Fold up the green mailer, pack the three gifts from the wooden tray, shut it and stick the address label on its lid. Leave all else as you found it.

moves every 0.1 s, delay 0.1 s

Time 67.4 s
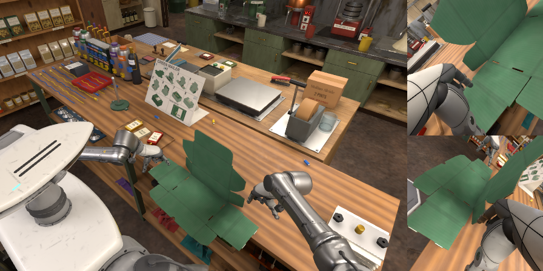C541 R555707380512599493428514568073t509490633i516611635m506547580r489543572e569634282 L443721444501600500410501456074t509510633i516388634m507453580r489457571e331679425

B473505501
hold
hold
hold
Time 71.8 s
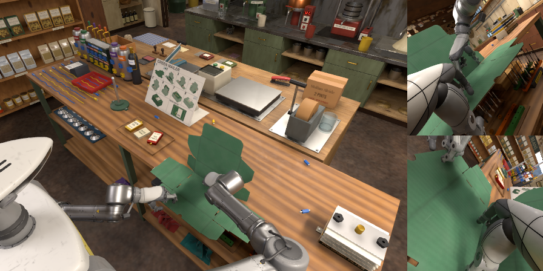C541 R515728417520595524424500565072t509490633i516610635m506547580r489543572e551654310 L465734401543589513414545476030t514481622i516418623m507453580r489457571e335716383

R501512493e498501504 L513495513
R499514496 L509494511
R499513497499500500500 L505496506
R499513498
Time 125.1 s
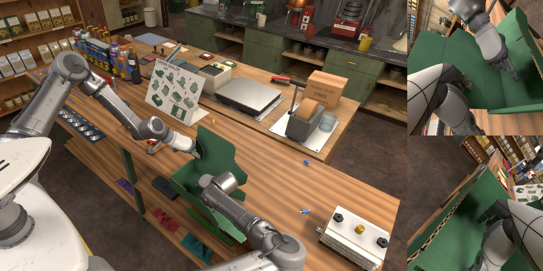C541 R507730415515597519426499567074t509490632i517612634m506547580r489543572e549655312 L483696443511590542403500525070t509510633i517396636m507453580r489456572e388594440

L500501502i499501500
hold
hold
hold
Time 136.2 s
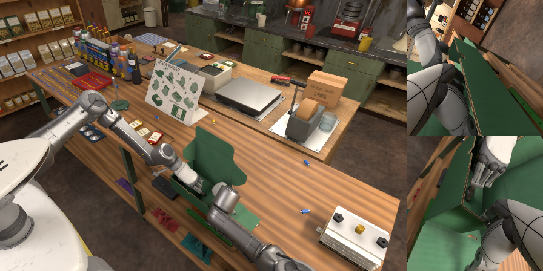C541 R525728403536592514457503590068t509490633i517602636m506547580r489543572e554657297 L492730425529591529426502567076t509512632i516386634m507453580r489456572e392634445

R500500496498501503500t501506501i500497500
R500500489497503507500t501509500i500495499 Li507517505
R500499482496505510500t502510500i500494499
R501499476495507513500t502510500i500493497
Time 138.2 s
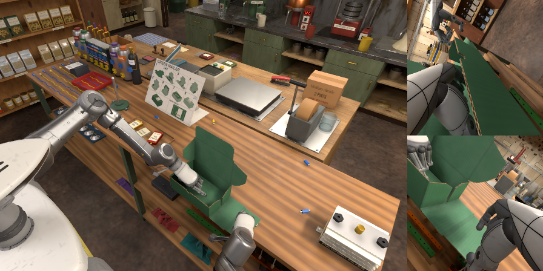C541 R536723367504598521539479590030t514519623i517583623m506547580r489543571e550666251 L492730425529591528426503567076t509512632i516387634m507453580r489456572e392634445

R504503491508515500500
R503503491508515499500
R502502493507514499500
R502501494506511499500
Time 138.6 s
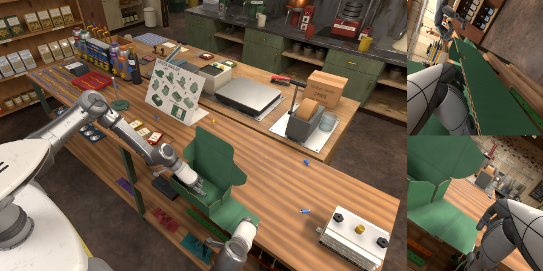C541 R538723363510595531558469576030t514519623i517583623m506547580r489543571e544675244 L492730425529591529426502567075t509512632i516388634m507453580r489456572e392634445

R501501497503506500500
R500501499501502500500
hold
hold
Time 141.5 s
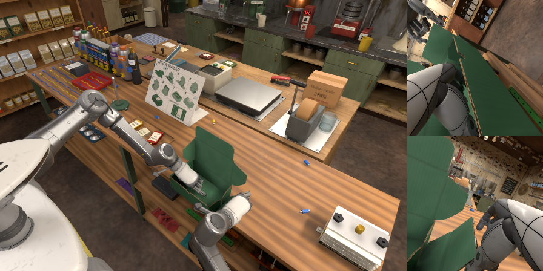C541 R533701383517587546573458553030t514518622i517583623m506547580r489543571e539691267 L492730425528591529426502567074t509510632i516388634m507453580r489456572e392633445

R477518525504484492500t500501500e494507503 Li507499500
R481520522503484490500e496505501
R485520518502484489500t500499500 Li507499500
R488519514501483490500
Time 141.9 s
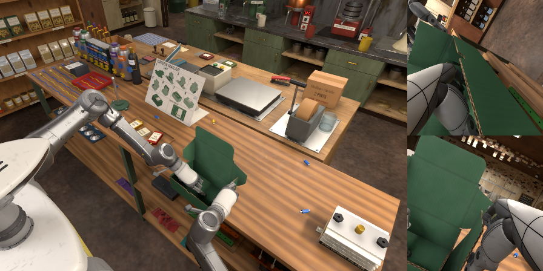C541 R522707395516582554552446566029t515519622i517583623m506547580r489543571e537694271 L492730425528591529426501567074t509510632i516387634m507453580r489456572e393633445

R491515510500482491500i500500501 Li507498500
R494510507498482493500 Li507498499
R495507506496482496500i500499501
R496506506493482497500e523469504
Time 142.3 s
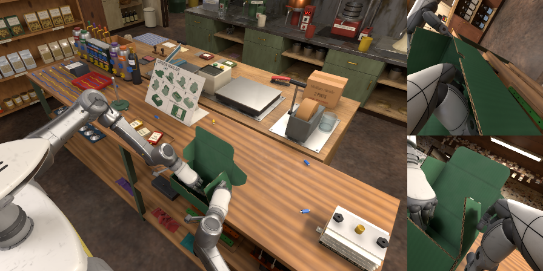C541 R519712399513581557527442577031t514518622i516584624m506547580r489543571e541689270 L492730425528591530426501567074t509509632i516386634m507453580r489456572e393633445

R496505506490483498500e527460511
R497504505488484499500e527455516 Li507498499
R497504504486486499500i500498499e525451521
R498504504485487499500 Li507497499
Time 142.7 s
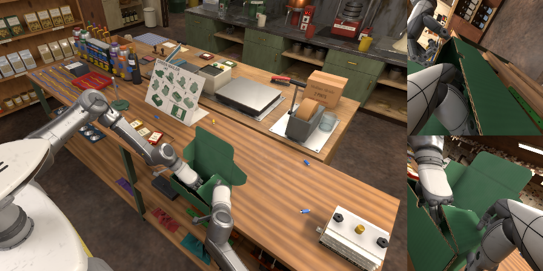C541 R517714400504587549508451587031t514518622i516583624m506547580r489543571e549676274 L492730425528591530426501567074t509509632i516386634m507453580r489456572e393633445

R498504504485488500500
R499503504486490500500i500498500
R499501502491494500500
R500501501 Li507497499
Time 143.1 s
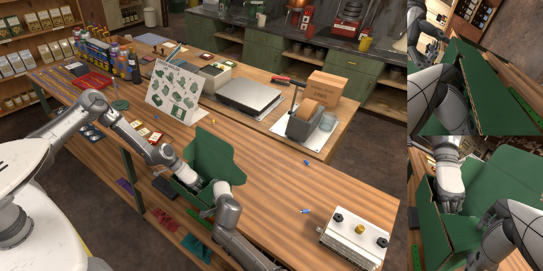C541 R515716401498595531492469595030t514518622i516582623m506547580r489543571e556657284 L491730425528591530426501567074t509509632i516386634m507453580r489456572e393633445

hold
hold
Ri500500501 L497501501499500505500
L496486503499498509500i507496499
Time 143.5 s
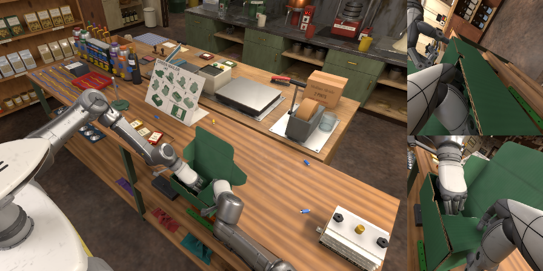C541 R515716401497596528490472595030t514518622i516582623m506547580r489543571e557653286 L491730425527592530425500567073t509508633i516385633m507453580r489456572e394630445

R500500500 L496465503498497511500t500501501
L495449500498497512500t499503500i501498499
L495449492496499509500t499503500i495501500
Ri499501500 L498459485494500506500i494502500
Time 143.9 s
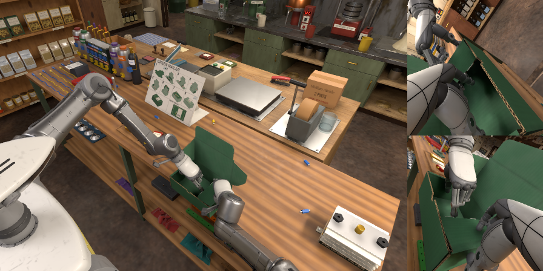C541 R516716401497596528490472596030t514518622i516582624m506547580r489543571e557653285 L489716426512595527424492564073t509508633i522387634m507453580r489456572e402604440

L504483482495502502500
L508507482497502500500
L506521487497502498500i499497499
L502524493
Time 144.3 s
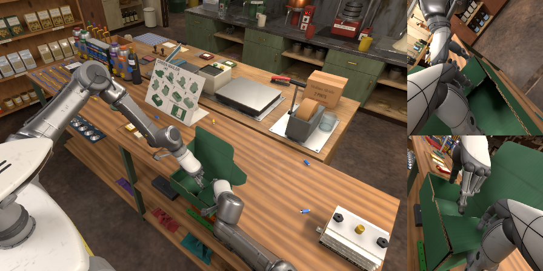C541 R516716401497596528490472595031t514518622i516583624m506547580r489543571e557653285 L491711419510597521425493566072t509510633i517391635m507453580r489456572e405602438

R500498499503504501500t500501500 L499518496499500498500
R501496498507509502500i500499500 L500511495i500498499
R502496497510513503500 L501509494i501498500
R502496498510515503500 L503511493500500500500
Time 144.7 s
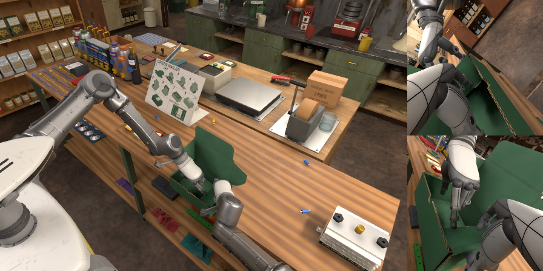C541 R516715401498594534499466594030t514518622i516582624m506547580r489543571e554663280 L492719416513597519426497567073t509510633i515389635m507453580r489456572e405612441

R503497498508517503500 L504512494499500499500
R503497499506518503500 L504512495498500498500i502498500
R503498499504519503500i500501500e487526502 L503512495497500497500
R503499499502519503500 L503511495497500497500
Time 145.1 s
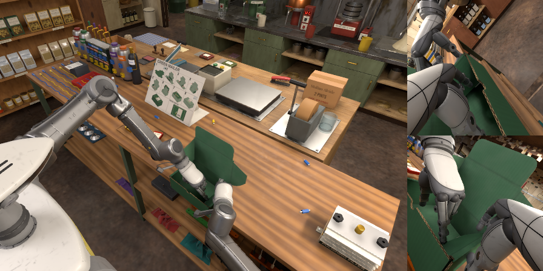C541 R518714401502590543523458588030t514518622i516582624m506547580r489543571e549676277 L495724414515597517425500567074t509510633i516387634m507453580r489456572e405620442

R502499500501517503500 L503508496498500497500
R501499499501515502500 L502506497498500497500
R500499500500509501500
R499499500t500502501 L499501499
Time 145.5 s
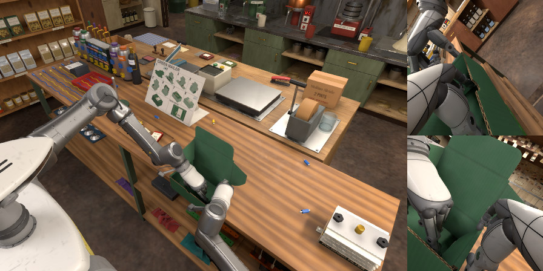C541 R520713400508590543543458580031t514518622i516583624m506547580r489543571e546681279 L496727412518597513425505566073t509510633i517389635m507453580r489456572e403626443

Li500496499
hold
Rt500502500
L502501497499501499500
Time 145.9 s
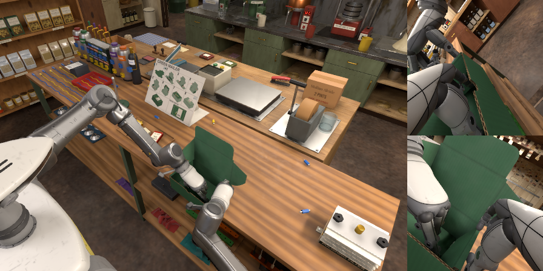C541 R520713400509590543545458579030t514519623i516583624m506547580r489543571e545682280 L496727412519597513425506566073t509510633i517389634m507453580r489456572e403627443

R498499501500501500500t500502499 L506502493498501497500
R498500501501502500500 L508503491497500496500i500496499
R497500501 L509502490497500496500
R496499502500501500500 L509503490497500497500i500491497
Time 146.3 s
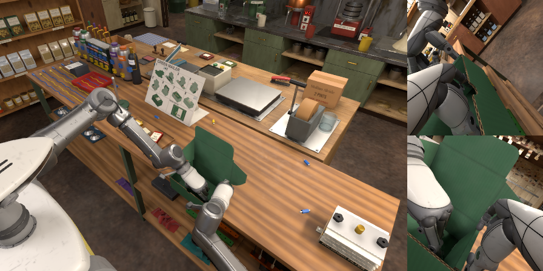C541 R520713400509590543546458578030t514518622i516583624m506547580r489543571e545683280 L498728410522597510426510567071t509510633i517393636m507453580r489456572e402631443

R495499503 L510503490498500498500i500486495
L510502490498500498500i500480494
R494500503 L510502489i500475492
L508501491i500473490
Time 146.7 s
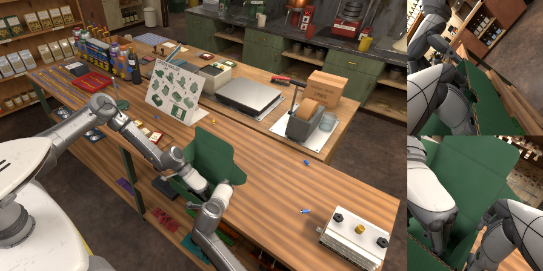C541 R520713401510590542546458578031t514518622i516583624m506547580r489543571e545683281 L502728407527596506427516566073t508515631i517401638m507453580r489456572e402636443

R494499502 L504500494499500499500t501493502i500474490
Rt501504500 L502500496t501493502i500473489
Lt501492503i500471488
Lt501491503i499470487
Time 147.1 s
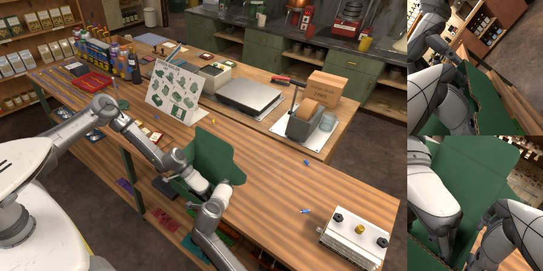C541 R520713401510590542546458578032t514517622i516583624m506547580r489543571e545683281 L503728406526596507426515566073t508515631i518398637m507453580r489456572e403636442

Rt501505500 Lt501491503i499468486
Lt501491503i498467485
R495500502500500499500 L501499498500500500500t501491503i498466484
R496501501498499495500t501506500 L498497501501500501500t501491503i498466483
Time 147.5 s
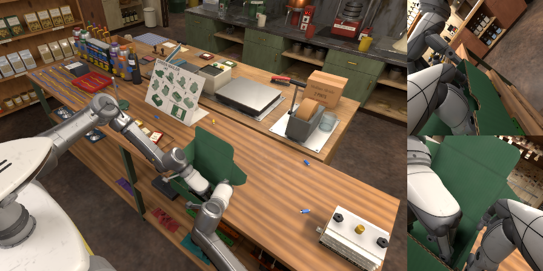C541 R520713401510590542546458579031t514517622i516583624m506547580r489543571e545683281 L503728406526596507426515566072t508512632i517396636m507453580r489456572e403636442

R497502500497498493500e502496508 L496495502501500501500t501493502
R497502499497498493500t501504500 L494494503501500501500
R497505499498499496500 L495495501500500501500t500501499i500478487
R497510500t500502500i500499500 L498496499t499506498i500484490
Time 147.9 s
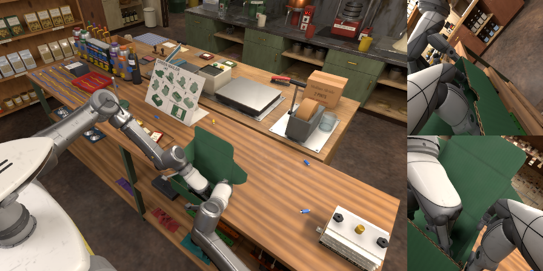C541 R521714400517591539539458582028t515521622i516583624m506547580r489543571e546680282 L501727409523597510426510566071t510503635i516379631m507453580r489456572e404631442

R497513500t500501500 Li500489493
R497516501500501500500i500498500 Lt499505499i500491494
R498517501 Li501493496
Rt500499500 Li501494497
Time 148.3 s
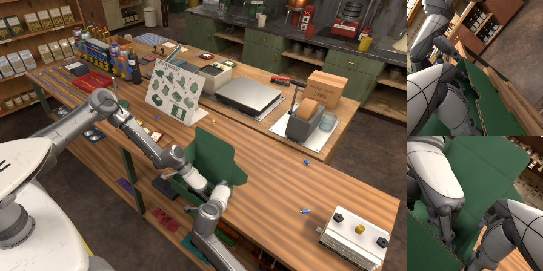C541 R520716400519590540537456582029t515521621i516586622m506547580r489543571e545682282 L500727409522597510426510566078t509509633i515377630m507453580r489456572e404630442

Rt500499501i500494502 Li501496497
Rt500498501i500493502 Li501497498
Ri500493503 L500499500i501499499
R501504499498500504500t498494506i500496507e504495499 L496498506502500500500i501502501
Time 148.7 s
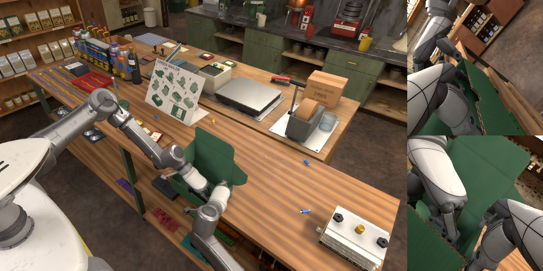C541 R520716400520589541537455581030t515520621i516587622m506547580r489543571e544683282 L500726408523597510426510566078t509510633i516378629m507453580r489456572e404630442

R505492496499498508500t497488510i500498511e510484492 L491496514505500501500i501506503
R512483490498494509500t496481510i501504513e517470483 L486494523508499501500i500509504
R518477484495490509500t498489506i502506510 L483493528509499501500i500507504
R519475479493487506500t499493502i501511503 L483497527510499498500
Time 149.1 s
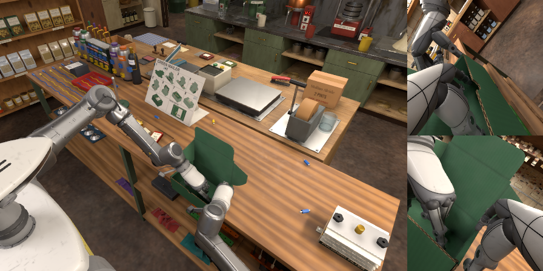C541 R522713398511591540537458583043t512508632i516587633m506547580r489543571e548677278 L497725414522596516425506566076t509510633i517384632m507453580r489456572e401626443

R519479477491485503500t499496500i499513499 L486505525510499495500
R520485478490483501500t499493500i499515498 L491513517507499495500
R520487479490483500500t498491500i499513498 L496516508
R521487479490483500500t499491499i500509498 L499516502
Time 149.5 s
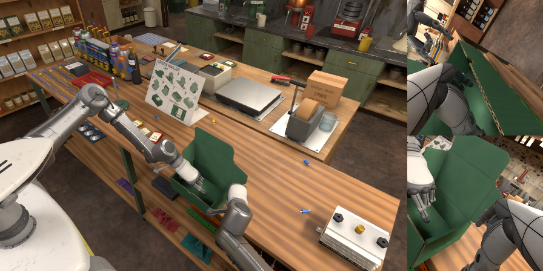C541 R530705389499595530519471594060t510499634i516603636m506547580r489543571e557654268 L492727425526592529425501566074t509510633i517387634m507453580r489456572e394628445

R522487479490484501500 L500515500
R522488483490485501500 L498512499
R521490491491486502500 L498511500i502502501
R523492499492488502500
